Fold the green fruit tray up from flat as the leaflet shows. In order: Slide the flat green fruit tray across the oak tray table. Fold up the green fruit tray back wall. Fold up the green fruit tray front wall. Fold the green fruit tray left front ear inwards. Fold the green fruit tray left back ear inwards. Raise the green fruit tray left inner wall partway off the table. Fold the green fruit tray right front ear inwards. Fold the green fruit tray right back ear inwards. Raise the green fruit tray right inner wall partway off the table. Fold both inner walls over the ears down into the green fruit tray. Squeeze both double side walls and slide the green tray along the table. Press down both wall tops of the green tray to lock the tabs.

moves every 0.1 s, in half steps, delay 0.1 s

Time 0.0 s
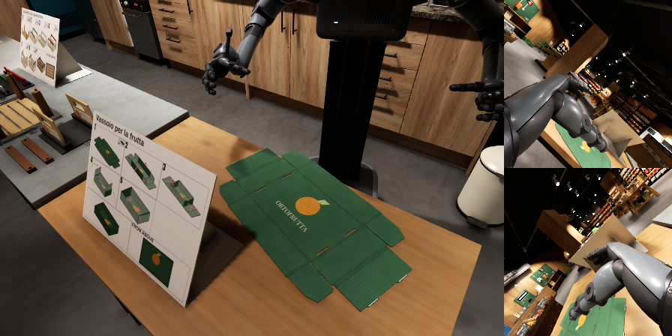C540 R476600467557502418418492443096t517487622i529606624m506607625r482607621e510595598 L620597412400498502501520598096t517513622i529394624m506393625r482393621e699598516

hold
B503500495
B510500481
B520499462
R495502496 L494502493 B528499446
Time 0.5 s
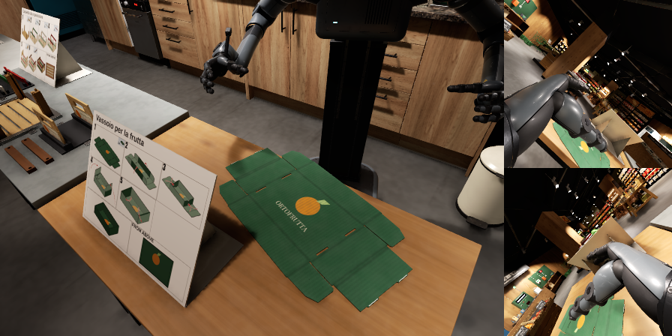C540 R474600469554502416416492446096t517487622i529606624m506607625r482607621e511595598 L615597409400497505504520598096t517513622i529394624m506393625r482393621e698598513

R495504497 B534498437
L495502497 B535498436
B533498439
B527499451
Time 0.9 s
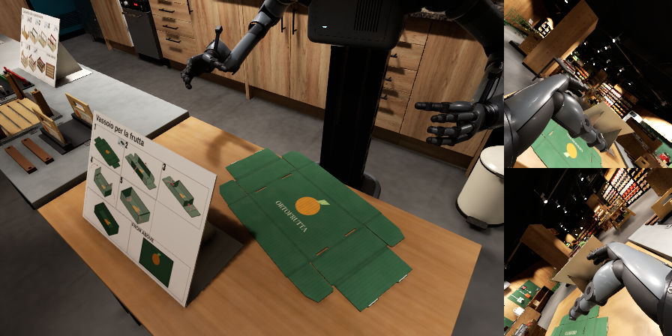C540 R456600479537503407407492463096t517487622i529606624m506607625r482607621e517594599 L584597393403498524523520595096t517513622i529394623m506393625r482393621e686598482

B520499465
R502498501 L504498502 B510500483
L505498503
R504496500 L507498503
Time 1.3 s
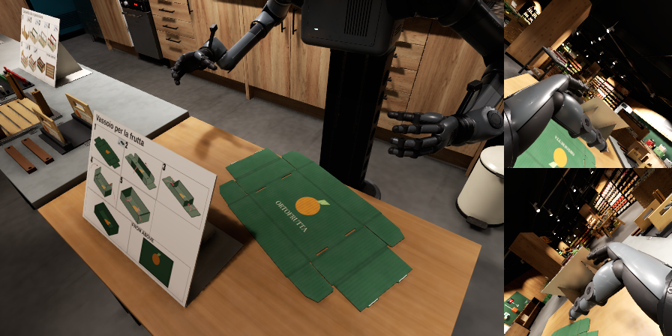C540 R448601485528503404404492471096t517487622i529606623m506607625r482607621e521594599 L568597387405498532531520593096t517513622i529394623m506393625r482393621e675598463

hold
hold
hold
hold
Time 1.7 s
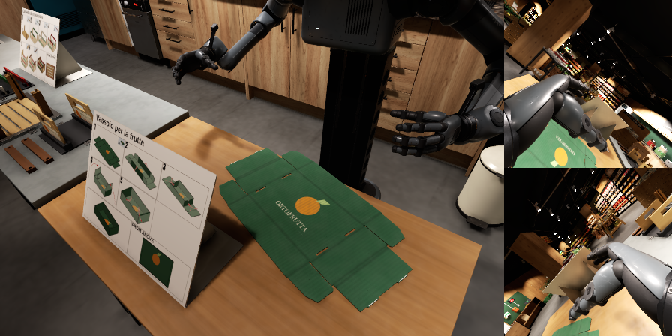C540 R449600484529502404405492471096t517487622i529606623m506607625r482607621e521595599 L569597388405498532531520593096t517513622i529394623m506393625r482393621e676598464

hold
hold
R500506500e500506500 L500506500e500506500
R500520500e500520500 L500520500e500520500
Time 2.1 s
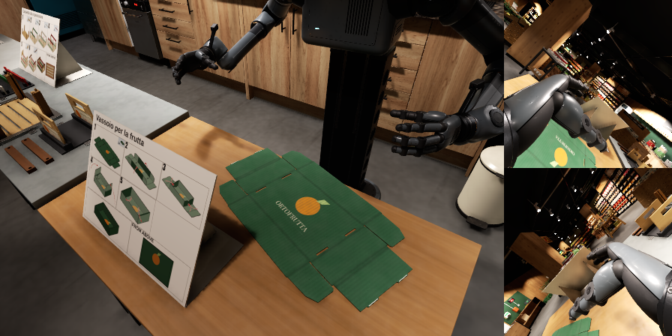C540 R449600484529502404405492471096t517487622i529606623m506607625r482607621e521595599 L569597388405498532531520593096t517513622i529394623m506393625r482393621e676598464

R500532500e500532500 L500532500e500532500
R500532500e500532500 L500532500e500532500
R500518500e500520500 L500518500e500520500
R500506500 L500506500
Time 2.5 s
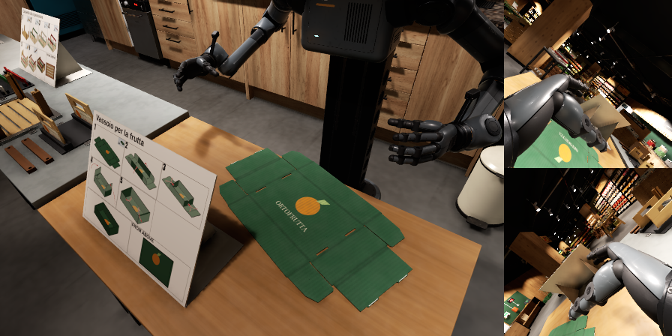C540 R449606484529502404405492471096t517487622i529606623m506607625r482607621e521600599 L569603388405497532531520593096t517513622i529394623m506393625r482393621e676603464

hold
hold
R510504478507502514500 L486508478486500496500
R521510457511502527500 L470518455474502494500
R526512444513504533500 L463522443469502492500
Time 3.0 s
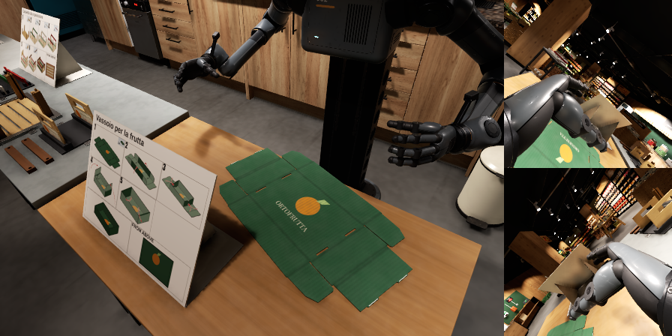C540 R450607483528505404405489472096t517487622i529606623m506607625r482607621e521602598 L568604386405500532531523592096t517513622i529394624m506393625r482393621e675605462

R527514442515506534500 L462522444469500490500
R529514443515508534500 L465520448469498490500
R529516443516508532500 L466520451469496490500
R527516438517508530500 L467520449469494490500
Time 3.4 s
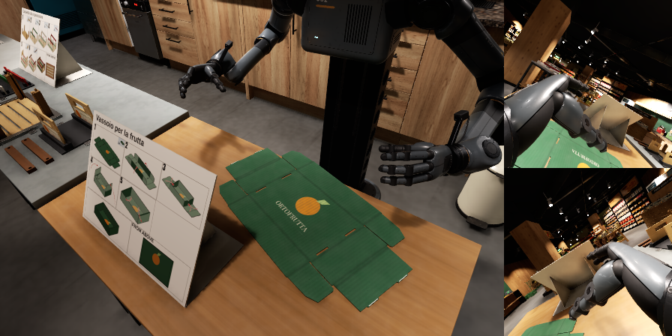C540 R456611471520522405409468473096t517487622i529606623m506607625r482607621e523611591 L560609374406513531534542584096t517513622i529394623m506393625r482393621e666610448

R526518435519506529500 L467522449470492488500
R524520436523504526500 L467522449472490489500
R521522437526500525500 L467520449472490489500
R519520436526496524500 L467518449471488486500
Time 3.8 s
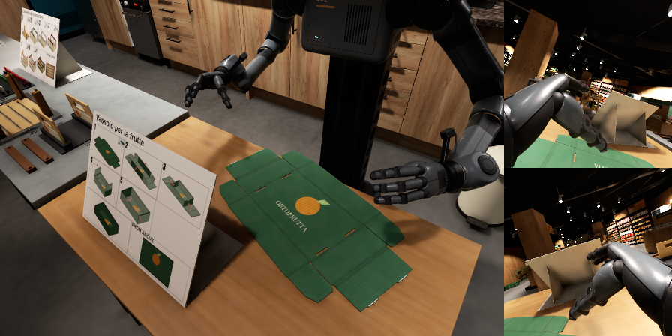C540 R461615457509539408416453472096t517487622i529606623m506607625r482607621e521618584 L553614363406526522533557575096t517513622i529394623m506393625r482393621e657614440

R516520437526492524500e396486482 L466520451472488485500
R512520442525490523500e388472480 L467522449474488485500
R510520445525486523500e388464471 L467520449476486486500
R507520448523482522500 L466520451476486486500
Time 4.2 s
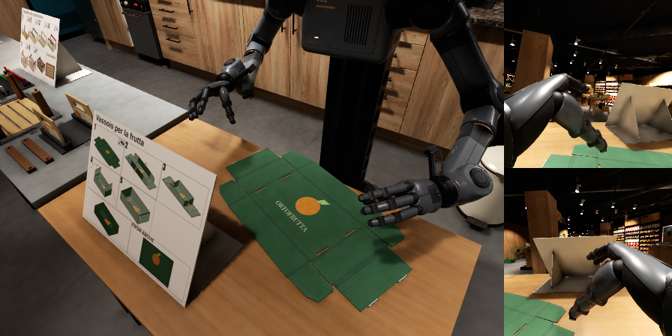C540 R465620443504557418427445458096t517487622i529606623m506607625r482607621e500616579 L546619351408539507534569564096t517513622i529394623m506393625r482393621e648617433

R506520450521480521500 L466520451475486484500
R505520452518478522500 L466520451475484482500
R502520454516478523500 L468522452478484481500
R501520456511476523500 L466520451480484482500
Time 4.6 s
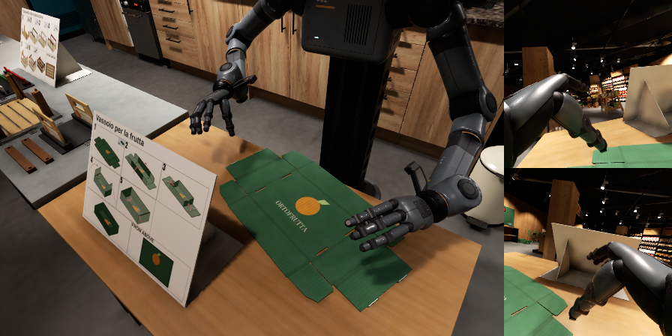C540 R466625432505570428444442440096t517487622i529606623m506607625r482607621e480608570 L538624339414549489536576554096t517513622i529394623m506393625r482393621e638618428

R501518456509474522500 L466520451481484480500
R500520458505474522500 L463522452482484478500
R498520457501474525500 L465522452482482476500
R499522460497474525500 L462520453485482475500
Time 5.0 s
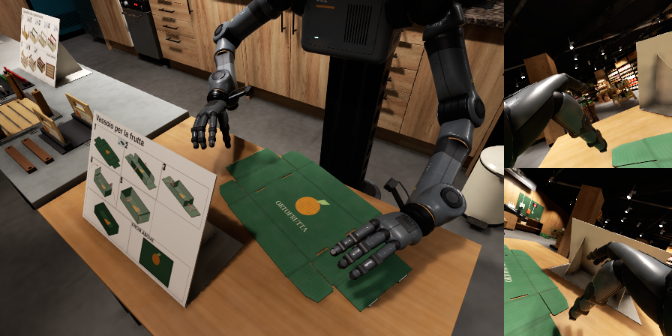C540 R466630423504575434467439428096t517487622i529606623m506607625r482607621e471604560 L531629328424558472542577548096t517513622i529394623m506393625r482393621e627618423

R496520461493474525500 L460520454487484476500
R497522465491476524500 L459522456490484475500
R495518469489480524500 L462522460492484474500
R498512481491488514500 L474512476497490483500
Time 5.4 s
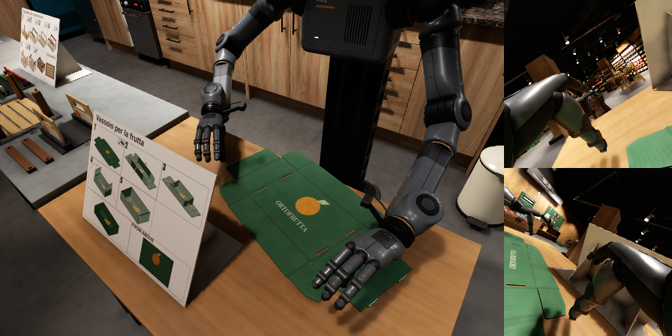C540 R465635414503573432494432427096t517487622i529606623m506607625r482607621e474612552 L523634317440567457550574546096t517513622i529394623m506393625r482393621e616616418

hold
L502500501
hold
R500500500500500500500
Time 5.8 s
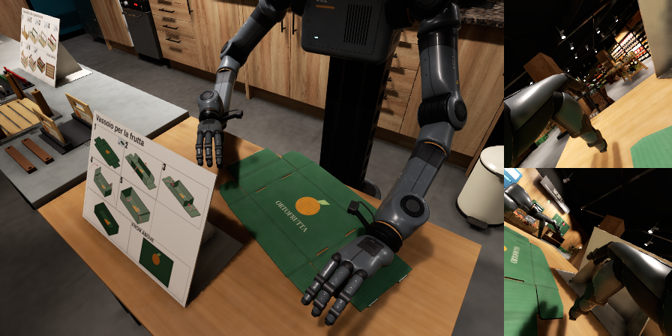C540 R465636412502571429502429429096t517487622i529606623m506607625r482607621e477616548 L520636314447571453553570547096t517513622i529394623m506393625r482393621e611613416

hold
R501510498 L501512498
R504528497 L504530495500498500500
R504538495 L507540494
